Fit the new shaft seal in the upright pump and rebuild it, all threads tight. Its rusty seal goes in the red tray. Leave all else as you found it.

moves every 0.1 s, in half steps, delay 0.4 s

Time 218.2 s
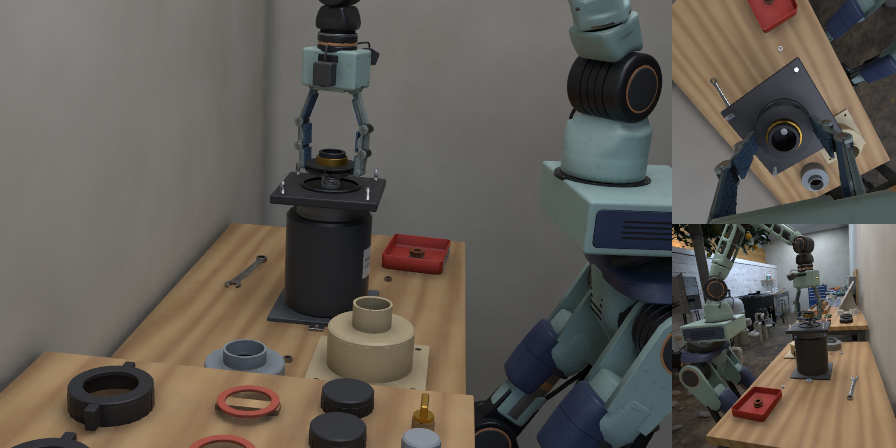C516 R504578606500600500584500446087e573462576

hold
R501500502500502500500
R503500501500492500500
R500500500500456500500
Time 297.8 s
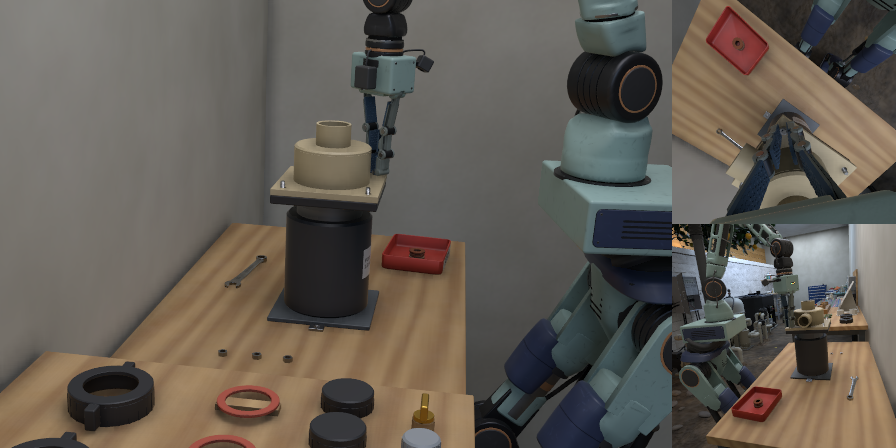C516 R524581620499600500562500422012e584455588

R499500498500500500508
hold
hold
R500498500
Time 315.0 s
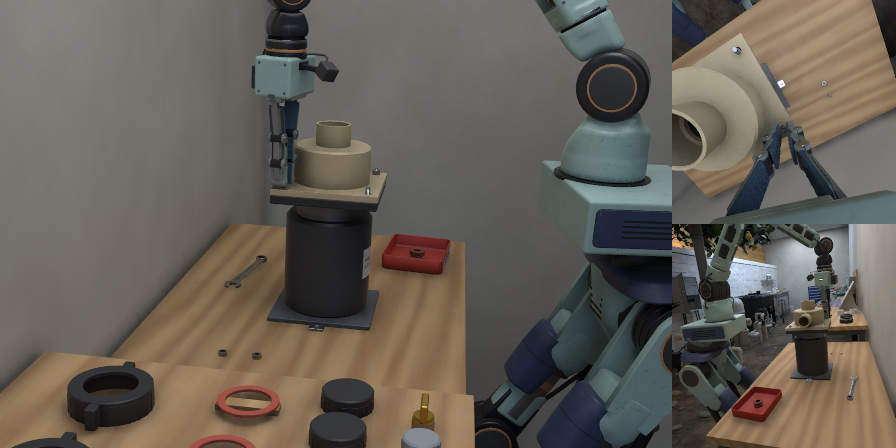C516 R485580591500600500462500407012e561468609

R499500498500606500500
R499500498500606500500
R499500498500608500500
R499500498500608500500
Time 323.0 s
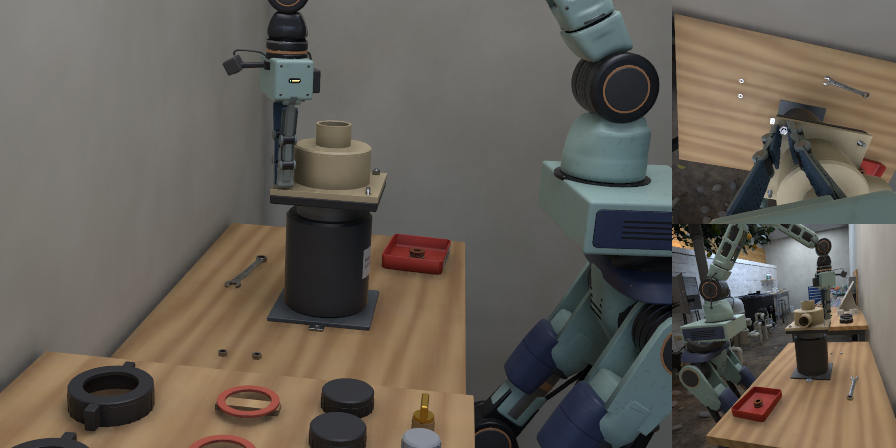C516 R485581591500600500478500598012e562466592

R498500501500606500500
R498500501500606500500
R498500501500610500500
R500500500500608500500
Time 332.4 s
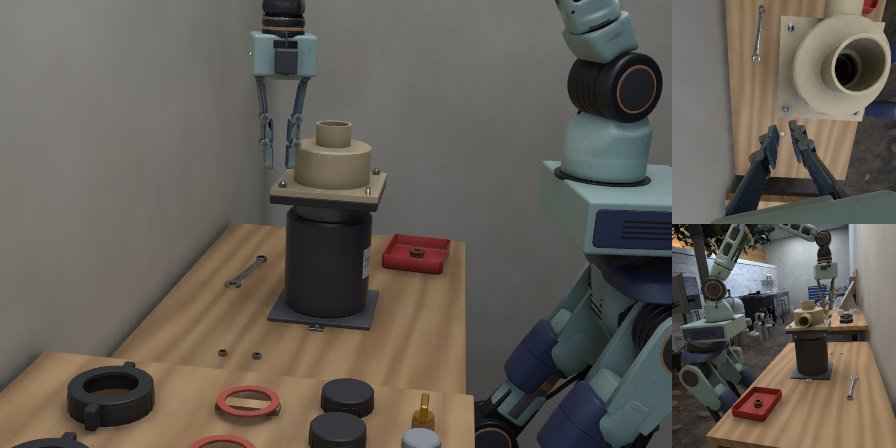C516 R484572583500600500598501522020e564466579

R493560450498464501500e476528475
R495566456498464501500e473528482
R494570464498464501500
R495570468501464502500
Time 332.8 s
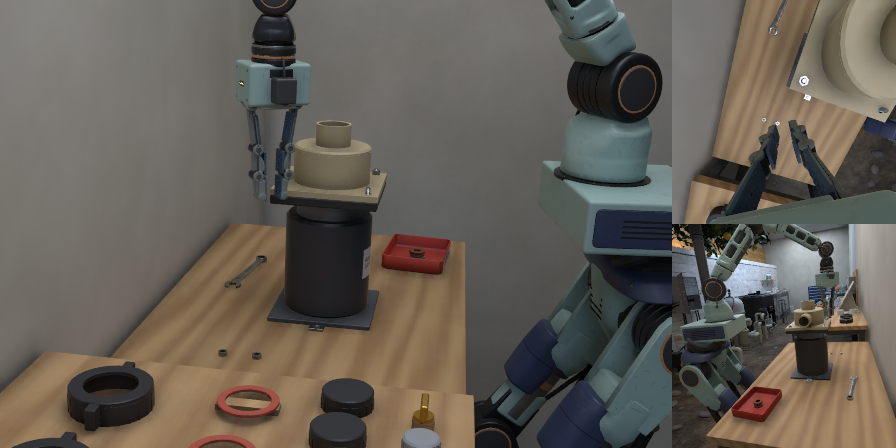C516 R482582569500600500588500548020e559471574

R495574473501464502500
R497574476498466501500
R499576482498464501500
R497574488498464501500
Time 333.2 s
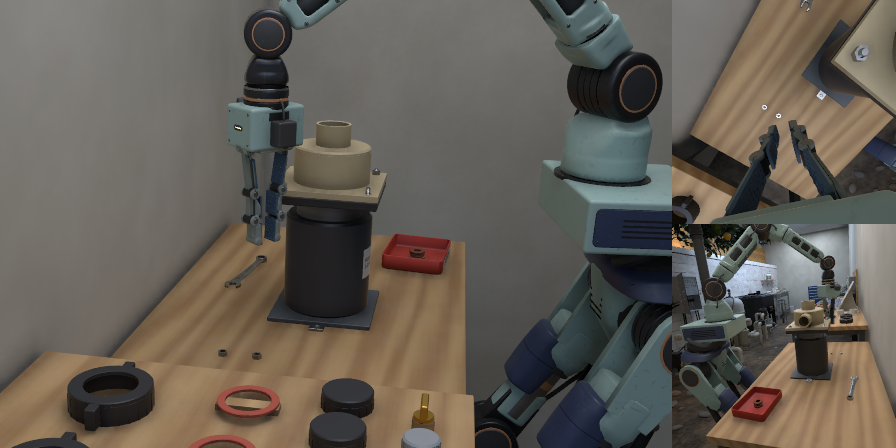C516 R480596559500600499572500570020e553477569

R499576491500466500500
R499574494500466500500
R500564496498470501500
R499548498499478503500
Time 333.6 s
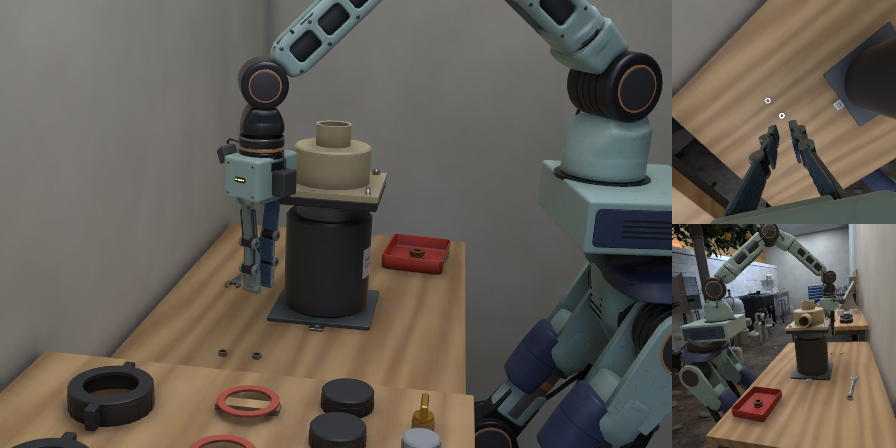C516 R479612554500600500550500587020e546486567

R500530500501486502500
hold
hold
hold
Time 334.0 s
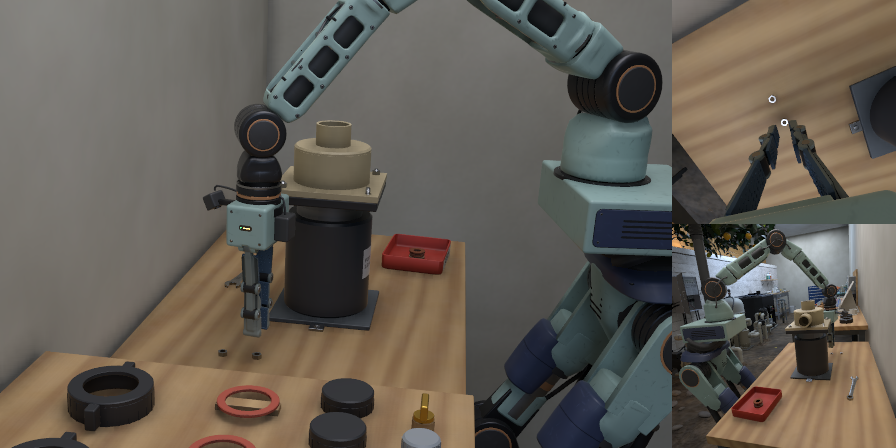C516 R479628552500600499527501596020e539495567

hold
R503514501500502500500
R503526501499504498500
R501528502
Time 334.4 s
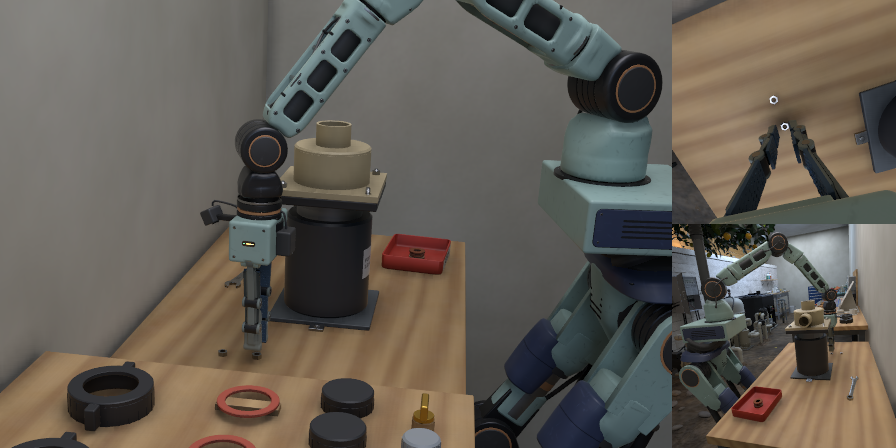C516 R479632552499600500521500598020e538498567

R500520500
R500510500
hold
R500502500500500500490
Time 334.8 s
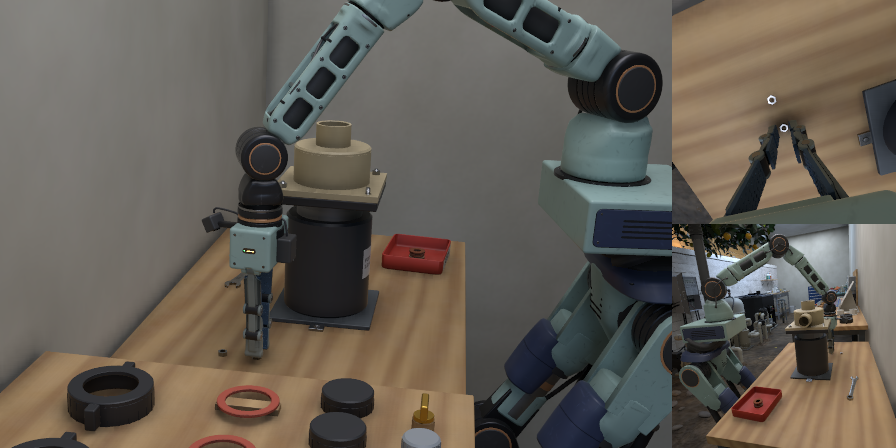C516 R480636552500600500523500597020e537500567

R500502500500500500490
R500502500500500500481
hold
hold
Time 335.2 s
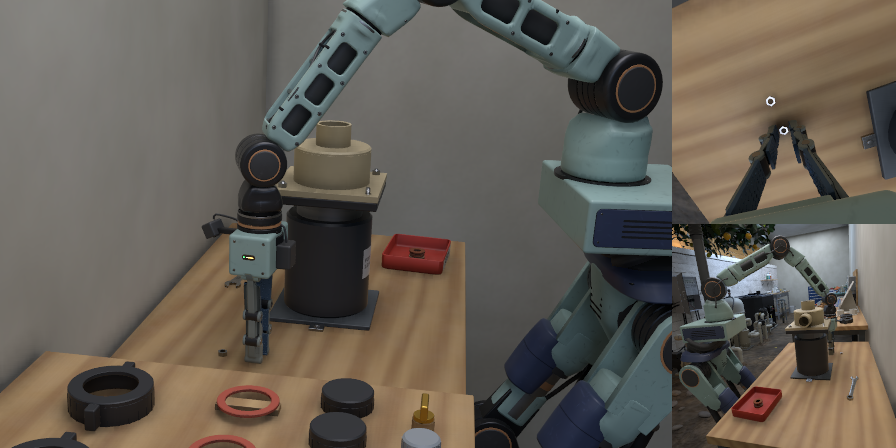C516 R480637552500600499523501597020e536501567

hold
hold
hold
R500490500500498500500
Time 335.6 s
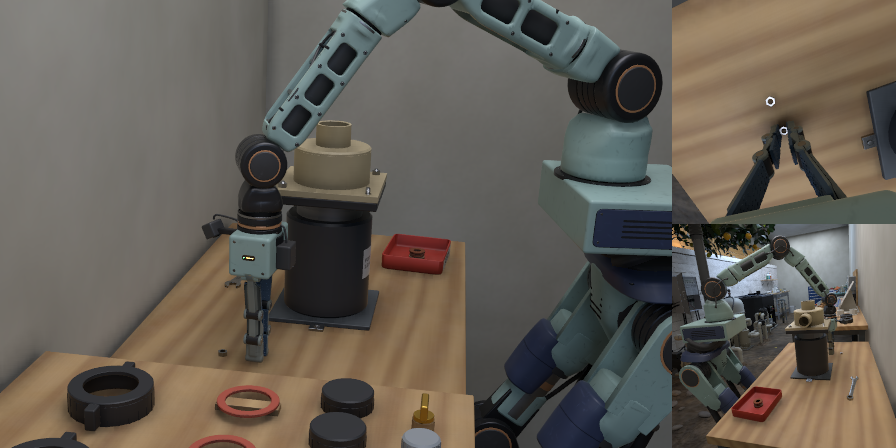C516 R480637553500600499523501597012e536501567

R500476500500494500500
R500460500500486500500
R503450501500478500500
R507438500500470500500
R510428501500466500500
R514424503500464500500
R519428505502464499500
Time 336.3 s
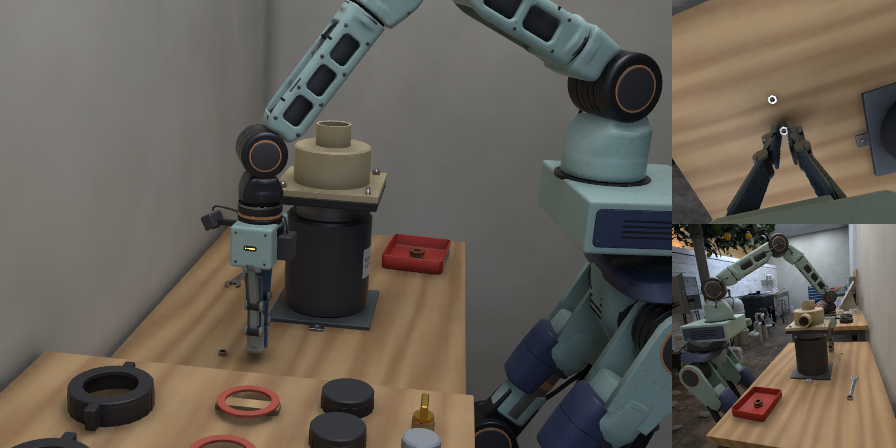C516 R479633553500600499518501598012e537498568

R527430507502466499500
R535430507501464497500
R543436509499464498500
R548444511499464498500
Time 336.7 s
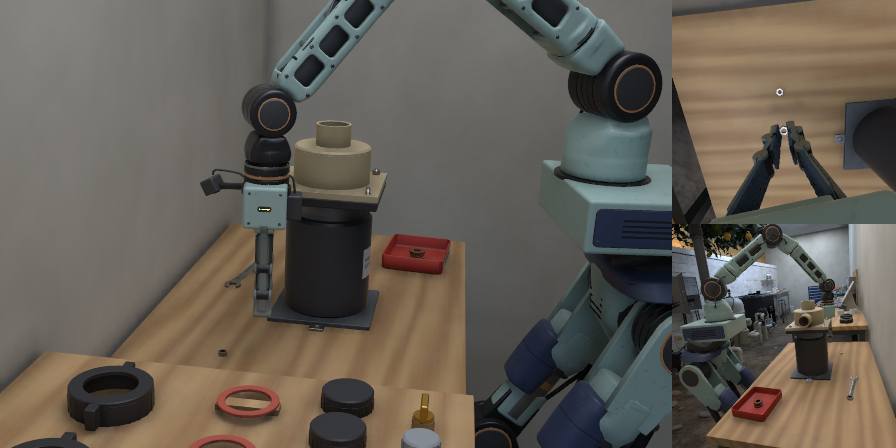C516 R482618553499600499493501600012e543487572

R554448512502464499500
R559450516502464499500
R557454522501464497500
R554454528499464498500
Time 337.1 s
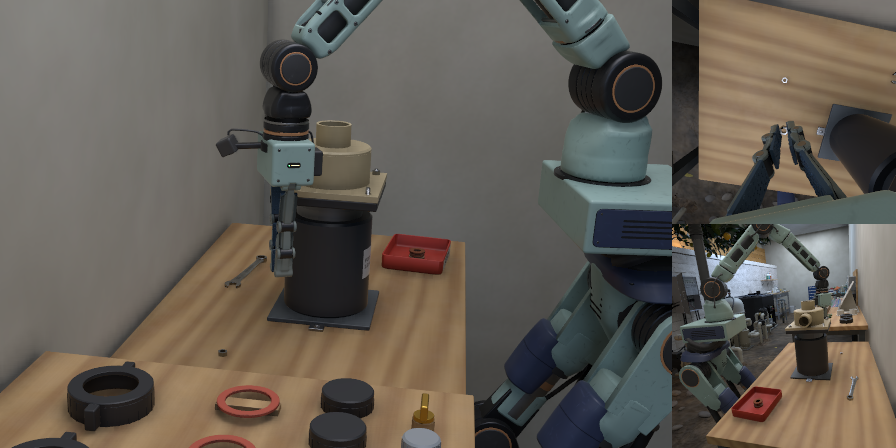C516 R489603554499600499467500594012e552475578

R548452534499464498500
R543452540502464499500
R537452546502464499500
R533454550501466497500
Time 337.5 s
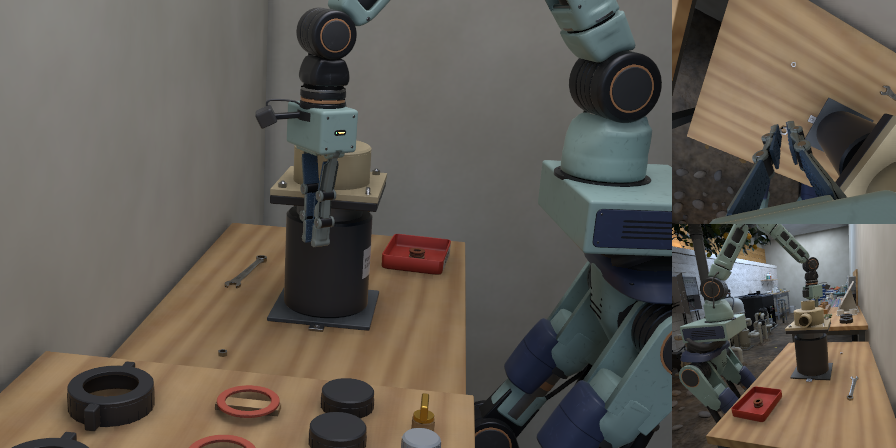C516 R501592558499600500443500582012e564465583

R527456556501466497500
R522458559501464497500
R521460562500462500500
R521466562500464500500
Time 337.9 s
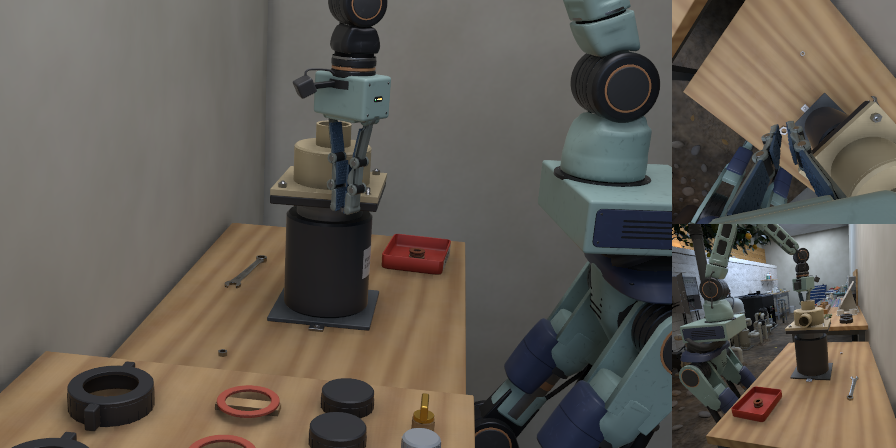C516 R511581566499600500422499563012e577457590

R518480550502466499500
R510496532502468499500
R505506516502474499500
R501506506500482500500
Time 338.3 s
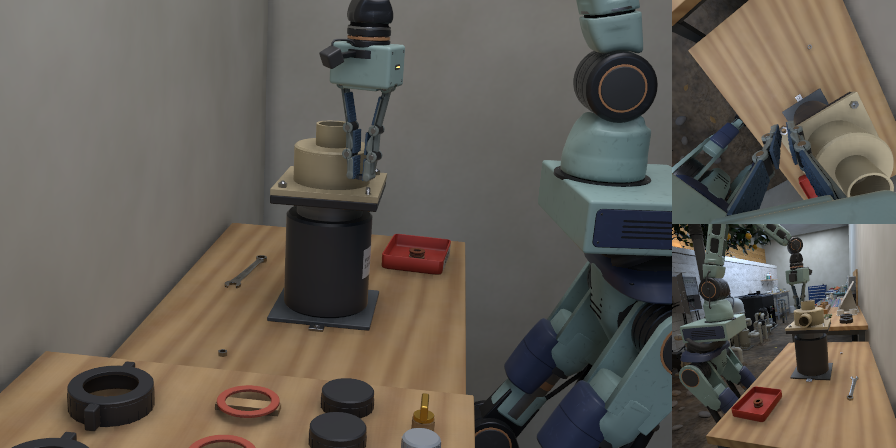C516 R516572579499600499408500540012e588453594

R501504502500490500500
hold
hold
R497520499
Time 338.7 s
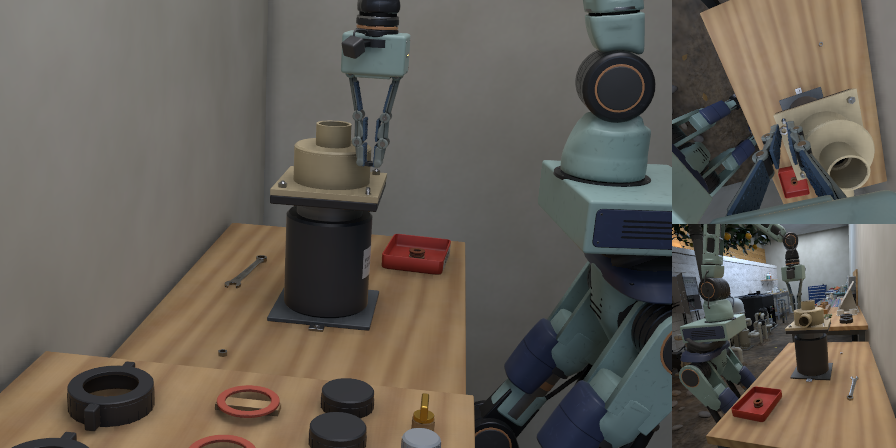C516 R519570587500600499402500518012e593452595

R496538498
R499534498
R500522500501500502500
R500514500
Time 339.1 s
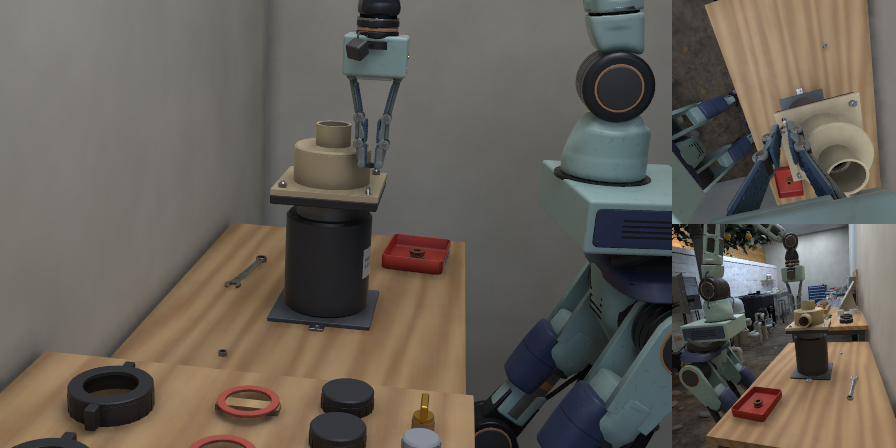C516 R519570587500600499401500513012e593452595

R499512498
R500510500
R500510500
R500512500
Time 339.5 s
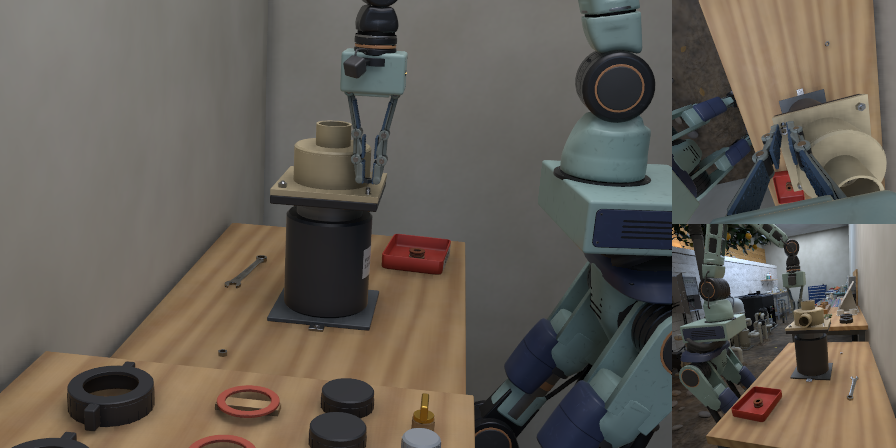C516 R519577587500600500401500514012e588453596

R500512500
hold
hold
R500506500500542500500
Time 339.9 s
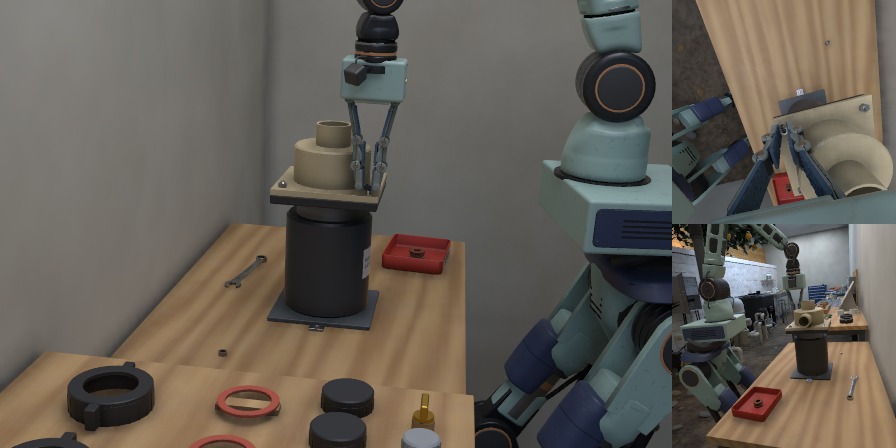C516 R519580587499600500401499514012e587454596

R500506500500586500500
R500506500500604500500
R500506500500606500500
R498506501500606500500
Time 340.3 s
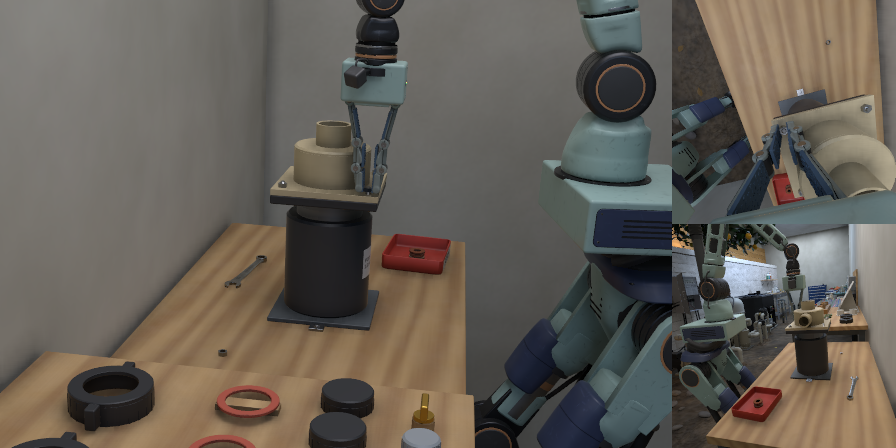C516 R519580587499600500401499514012e586454596

R498506501498606501500
R498506501498606501500
R498504501500604500500
R498504501499604498500
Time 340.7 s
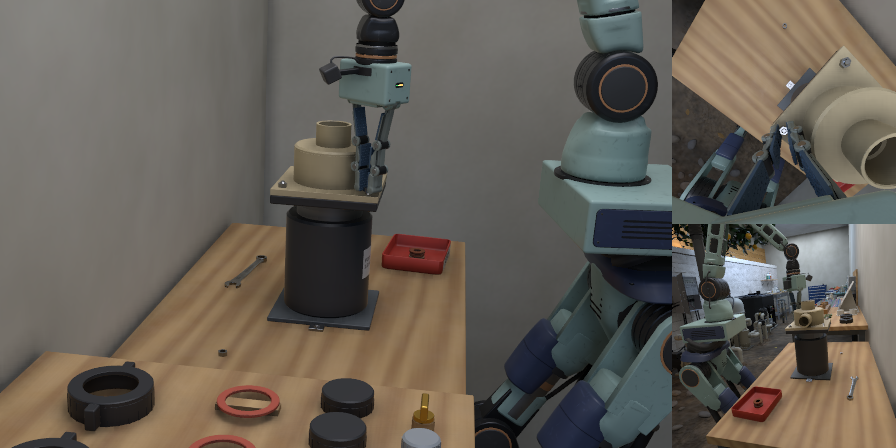C516 R519580587499600500433499574012e586454594

R498504501500606500500
R498504501500606500500
R498504501500606500500
R498504501500606500500
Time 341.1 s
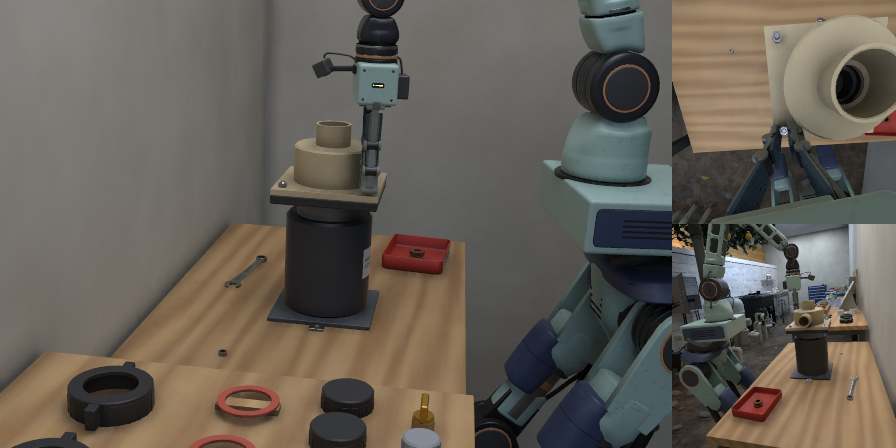C516 R519580586499600500504500600012e587454593

R498504501500606500500
R498502501500606500500
R498502501500606500500
R500502500500606500500
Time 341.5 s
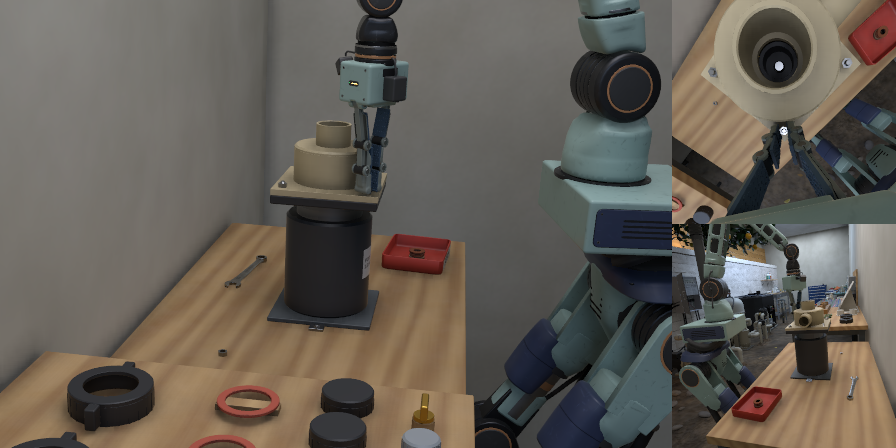C516 R519580586500600500573500568012e586454591

R500502500500604500500
R500502500500604500500
R500502500500598500510
R500502500500562500508
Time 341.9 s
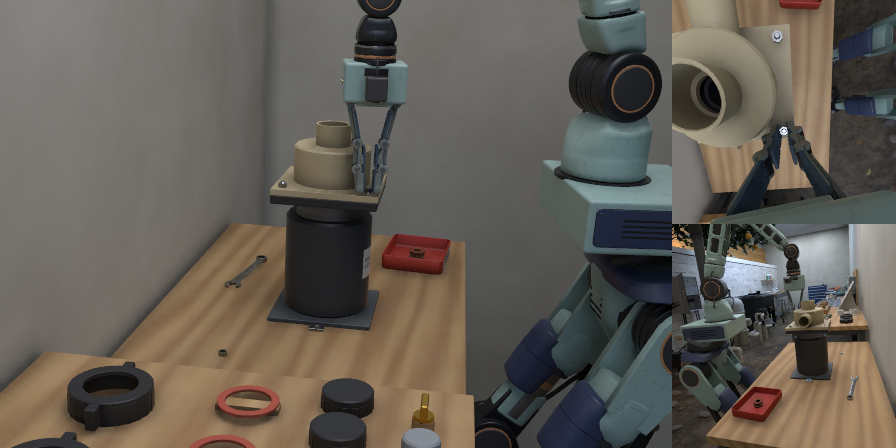C516 R519580586500600500600500496012e586454589

hold
hold
R500498500500492500500
R500498500500456500500
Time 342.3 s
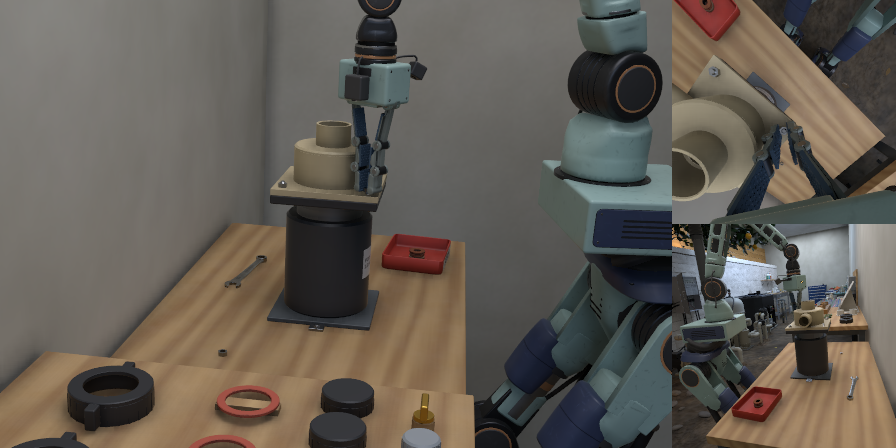C516 R519580586500600499570500428014e587454587

R500500500500416500500
R500500500500394500500
R498500501501392502500
R498500501501392502500
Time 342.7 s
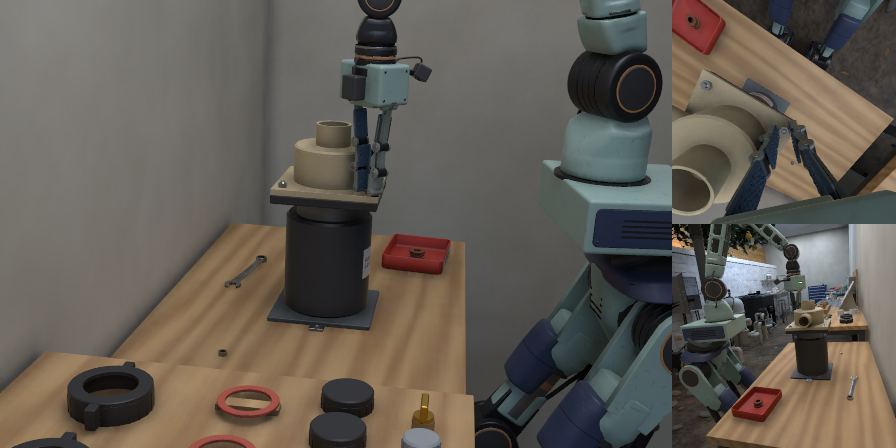C516 R519581586500600499564500423020e587454587

R500500500500392500500
R500500500500394500500
R500500500500392500500
R500500500500394500500
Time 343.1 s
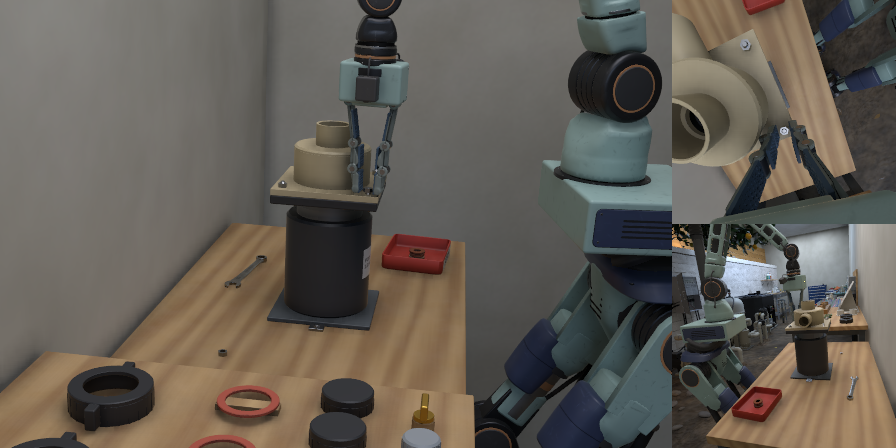C516 R519580587499600500598501482020e587454589

R500500500500392500500
R500500500500392500500
R500500500502392499500
R500500500502394499500
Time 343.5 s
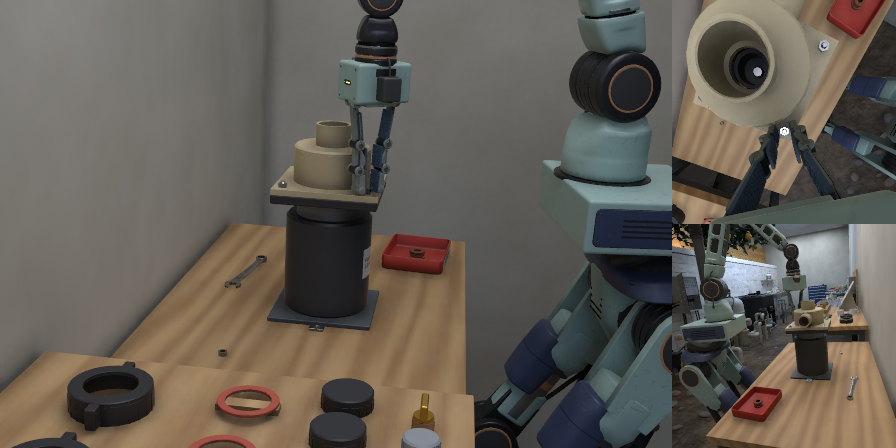C516 R519580587499600500581501559020e587454591

R500500500500392500500
R500500500500392500500
R500500500500394500500
R500500500500392500500
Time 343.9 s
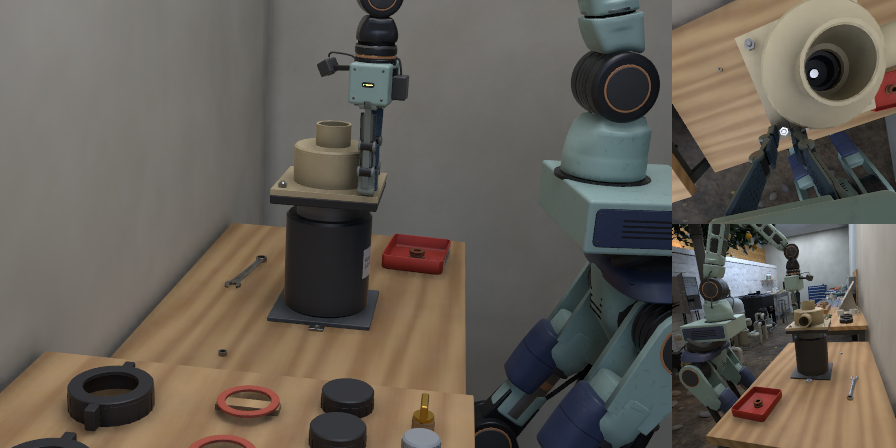C516 R519580587499600500513500599020e586454592

R500500500500394500500
R500500500500392500500
R500500500500392500500
R500500500500394500500
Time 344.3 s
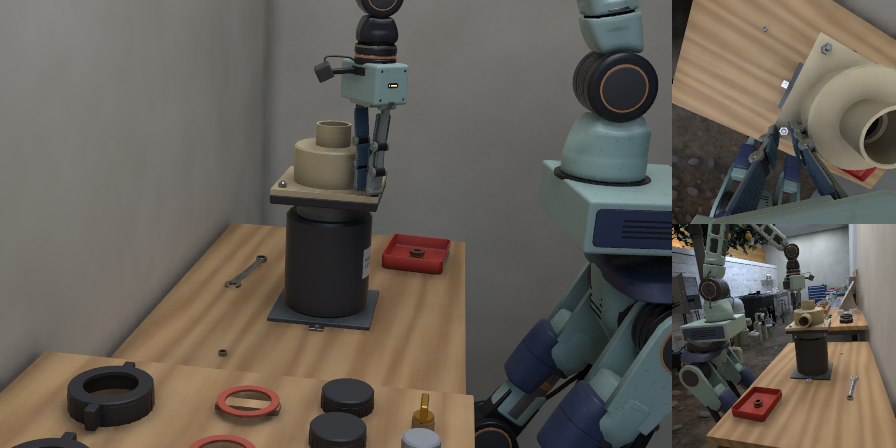C516 R519580587499600500437500577020e586454594

R500500500500392500500
R500500500500394500500
R500500500500392500500
R500500500500392500500
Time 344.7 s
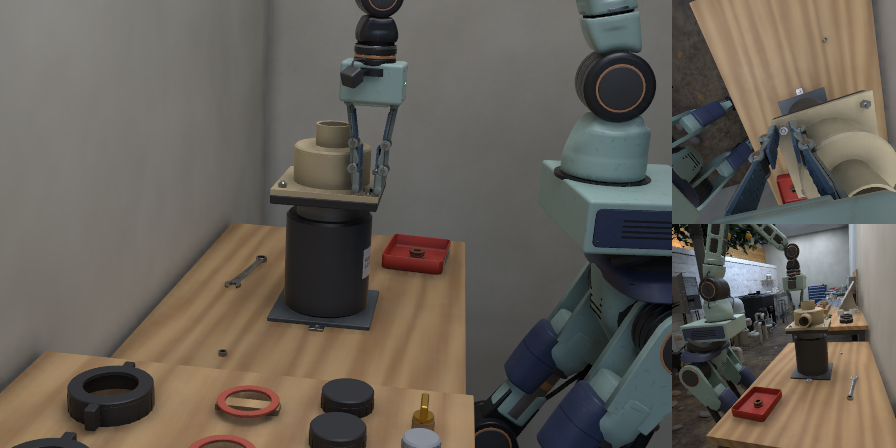C516 R519580587500600500400500509020e586454596

R500500500501398502500
R500500500501436502500
R500498500500478500500
R500500500
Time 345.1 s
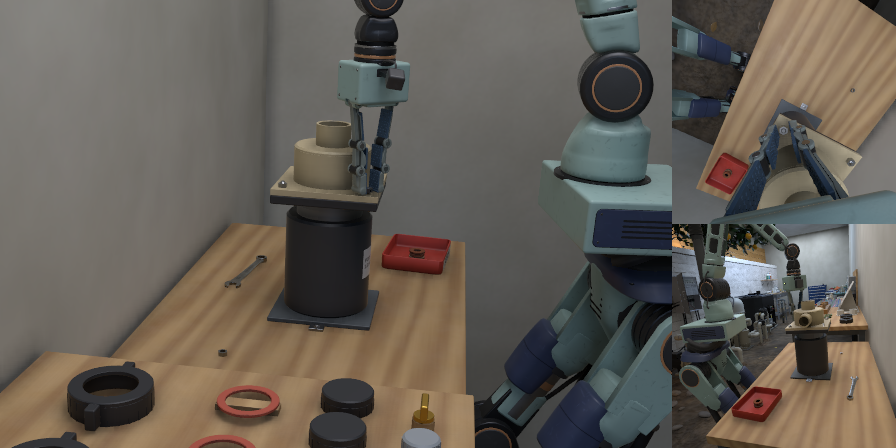C516 R519580587500600500424500435020e586454598

hold
R502500499500500500480
hold
R500500500
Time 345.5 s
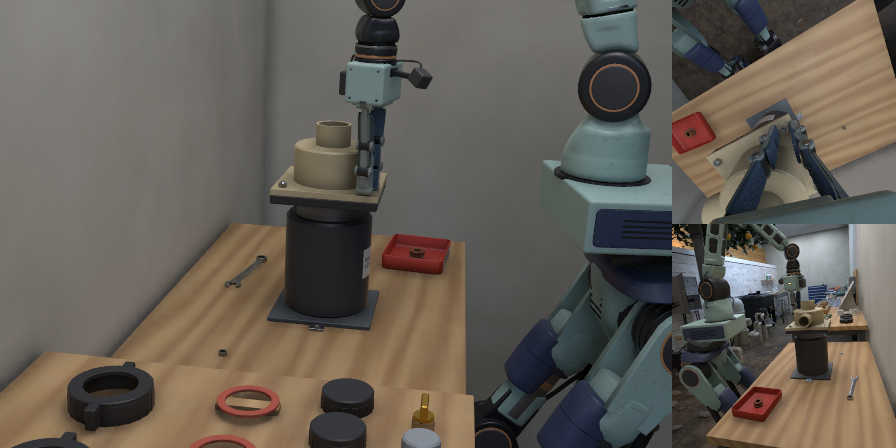C516 R519580587499600500464500407020e586454599

hold
R500500500500508500500
R500500500500546500500
R500500500500586500500
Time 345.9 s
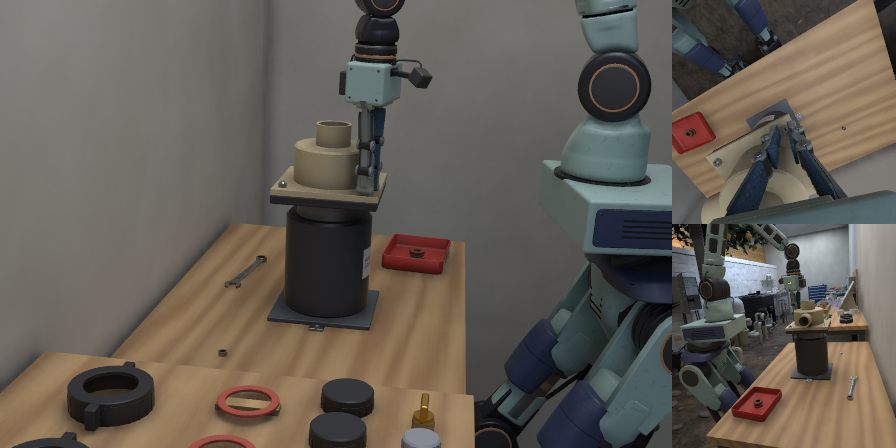C516 R519580587499600500464500407013e586454599

R500500500500604500500
R500500500500608500500
R500500500498608501500
R500500500498606501500
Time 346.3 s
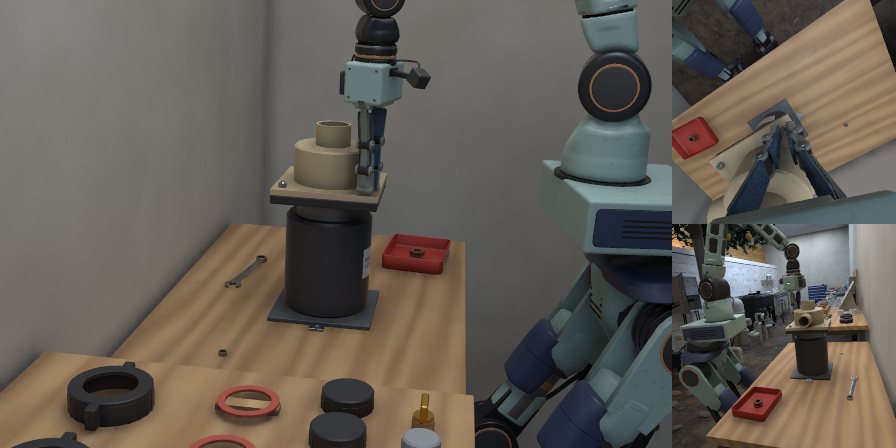C516 R519580587499600500451500413012e586454598

R500500500500606500500
R500500500500608500500
R500500500500608500500
R498500501499610498500
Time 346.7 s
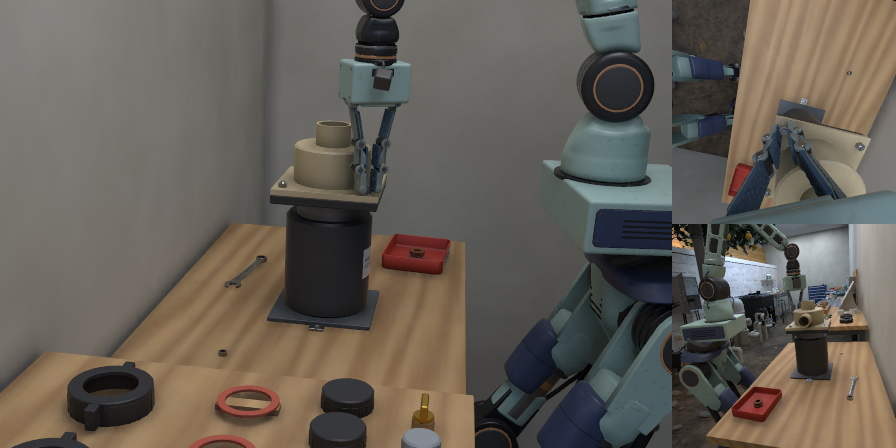C516 R519580587499600500404499474012e586454597

R498500501500608500500
R500500500500606500500
R500500500500608500500
R500500500500606500500
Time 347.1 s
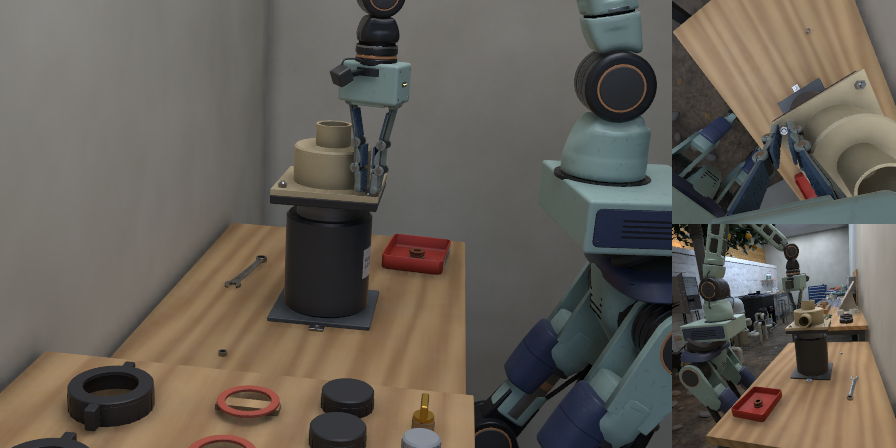C516 R519580587499600500414499551012e586454595

R498500501500608500500
R498500501500608500500
R498500501500606500500
R500500500498608501500
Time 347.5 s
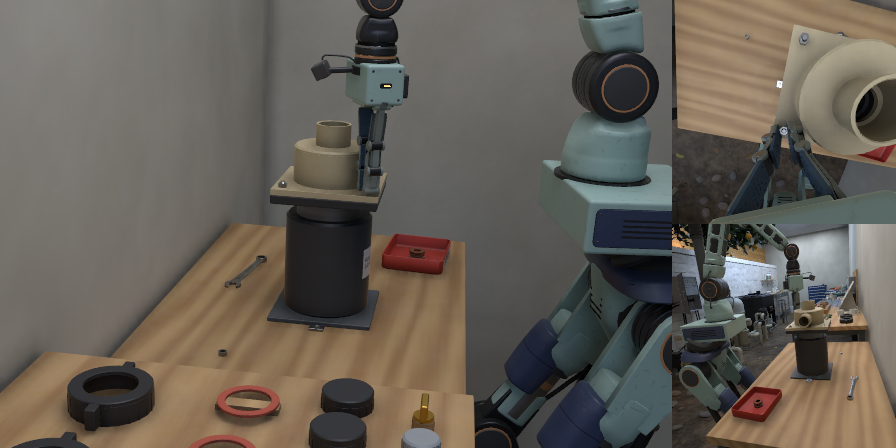C516 R519580586500600500477500597012e586454593

R500500500500610500500
R500500500500606500500
R498500501500606500500
R498500501500606500500
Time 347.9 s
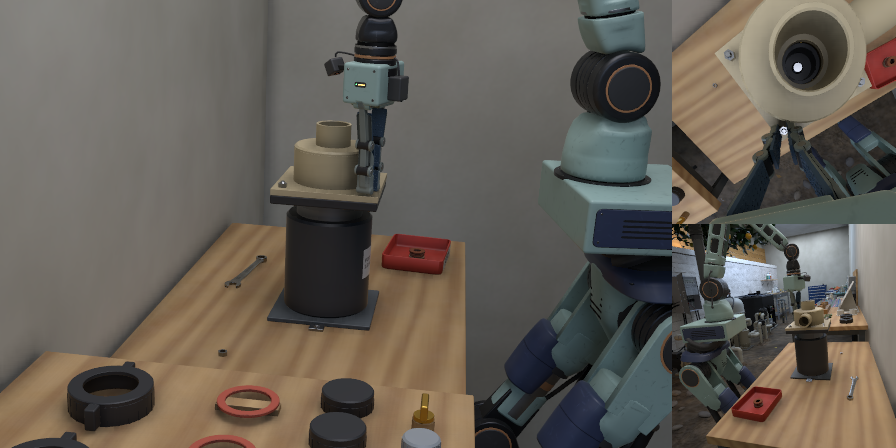C516 R519580586500600500554500584012e586454591

R500500500500608500500
R500500500500610500500
R500500500500608500500
R500500500500600500510
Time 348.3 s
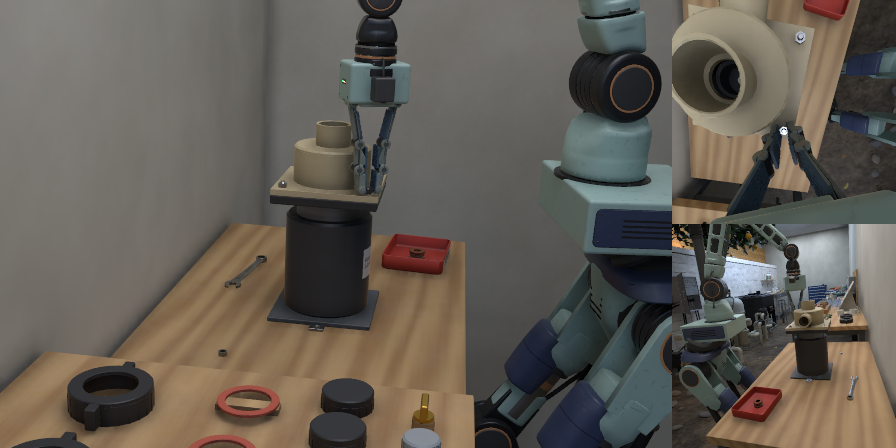C516 R519580586500600499598500519012e586454590

R500500500500564500508
hold
hold
R500500500500492500500
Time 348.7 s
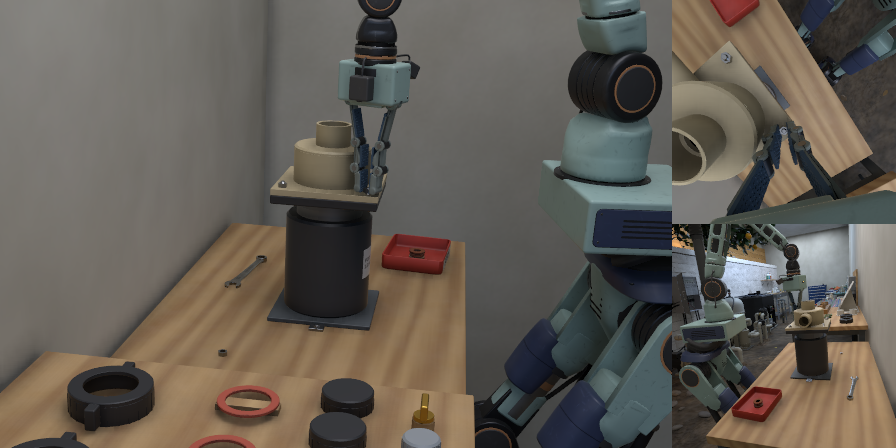C516 R519581586500600499582500442012e587454588

R500500500500456500500
R500500500500416500500
R500500500500396500500
R500500500501392502500
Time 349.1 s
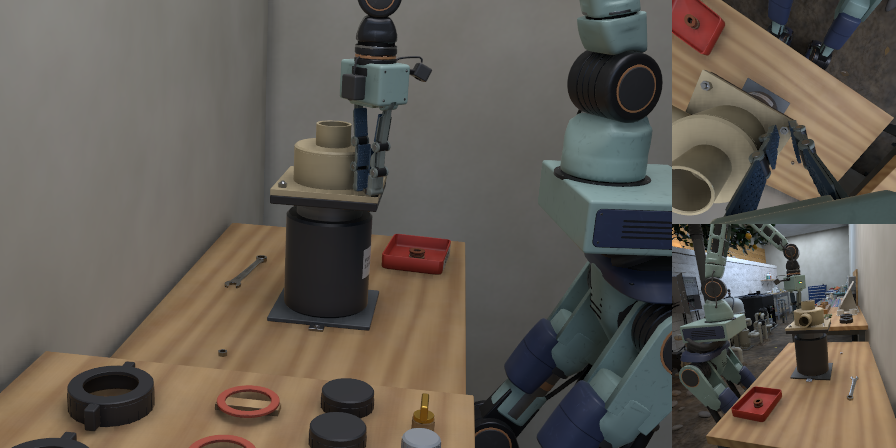C516 R519581587500600499562500422020e587454587

R500500500501392502500
R500500500500394500500
R498500501500394500500
R500500500500392500500
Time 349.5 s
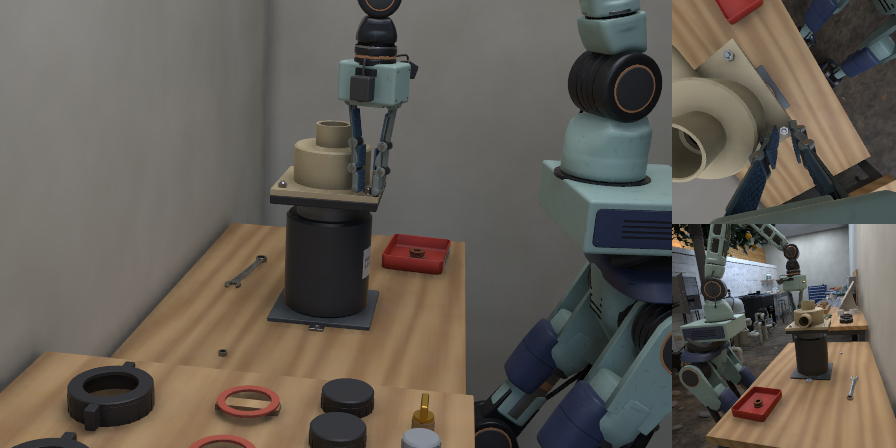C516 R519581586500600499593500463020e587454588

R500500500500392500500
R500500500500392500500
R500500500500396500500
R500500500502392499500
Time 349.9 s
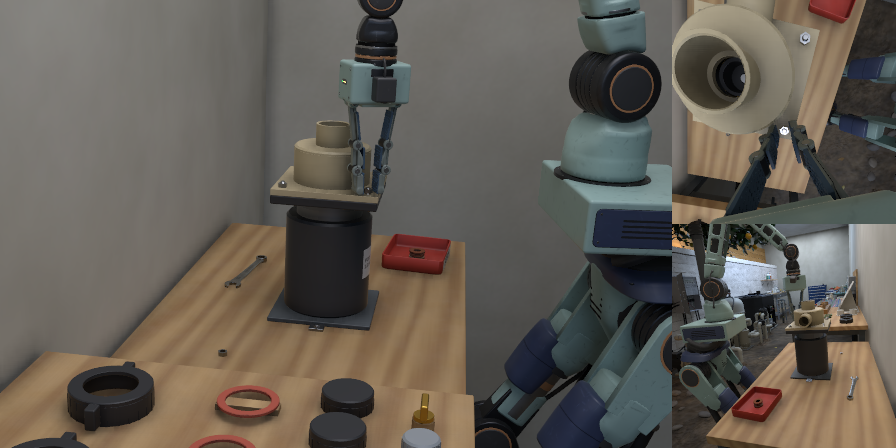C516 R519581587499600500591501542020e587454590

R500500500500392500500
R500500500500394500500
R500500500500392500500
R500500500500392500500
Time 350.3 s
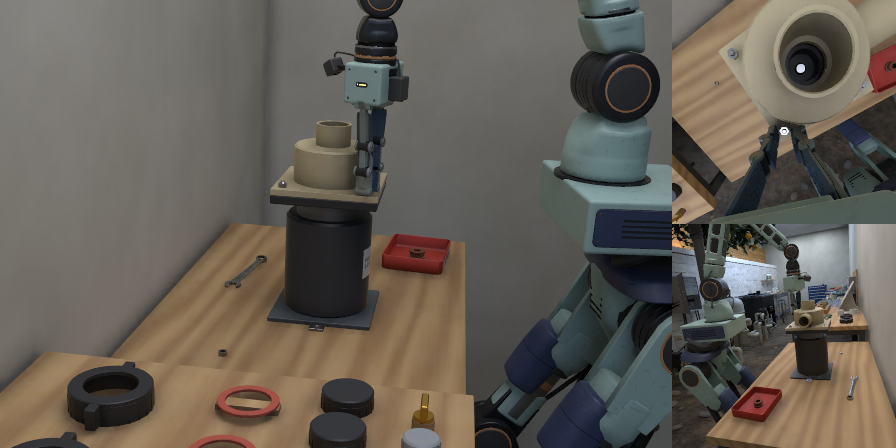C516 R519580586499600499533501595020e586454592

R500500500500394500500
R500500500500394500500
R500500500500392500500
R500500500501394502500
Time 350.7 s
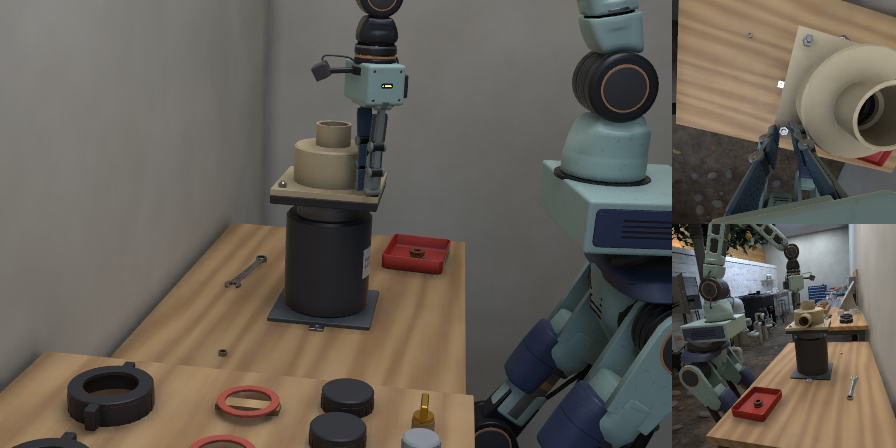C516 R519580586500600500454500589020e586454594

R500500500501392502500
R500500500500394500500
R500502500500394500500
R500500500500394500500
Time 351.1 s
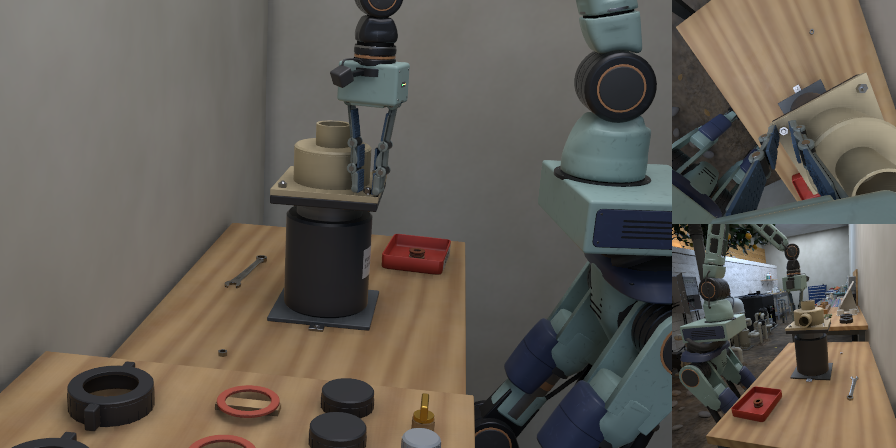C516 R519580586500600500404500529020e586454595

R500500500500392500500
R500500500500398500500
R500500500500438500500
R500500500500476500500
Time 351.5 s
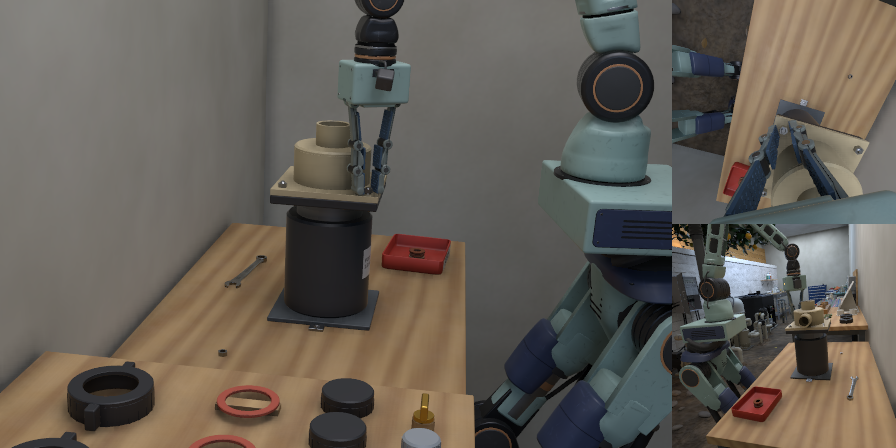C516 R519581587499600500413499451020e586454597

R500500500
hold
R500500500500502500480
hold
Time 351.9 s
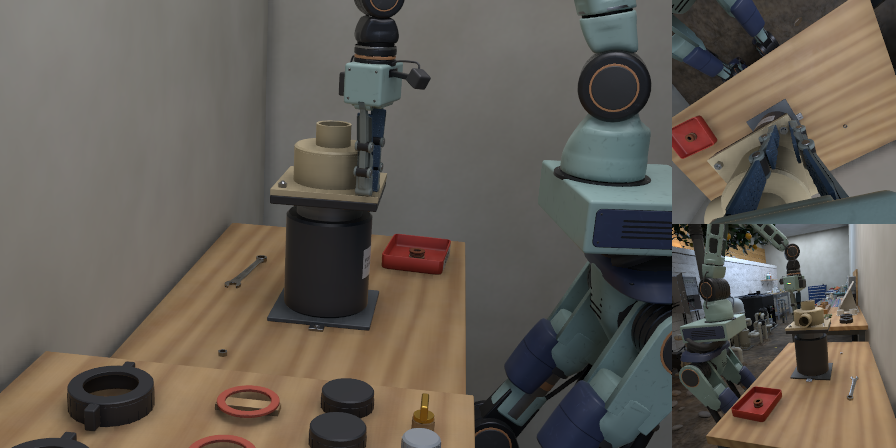C516 R519581587500600500462499407020e586454599

R500500500
hold
R500500500500506500500
R500500500500544500500
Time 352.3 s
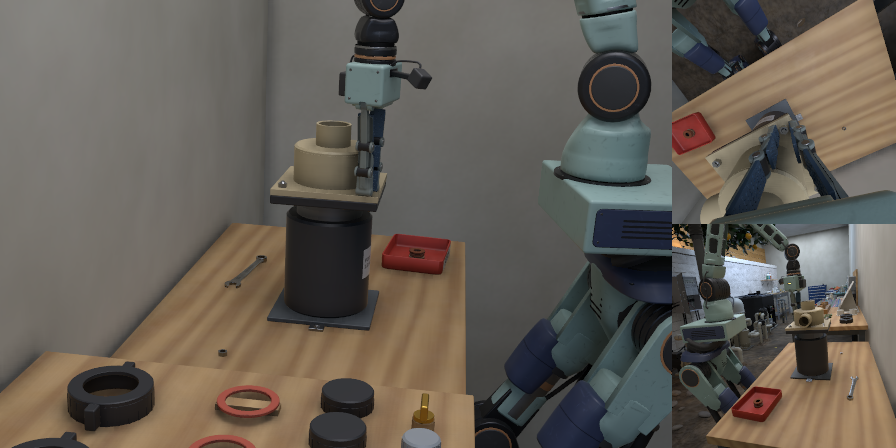C516 R519581587500600500464499407018e585454599

R500500500500586500500
R500500500500604500500
R500500500500606500500
R500500500500606500500
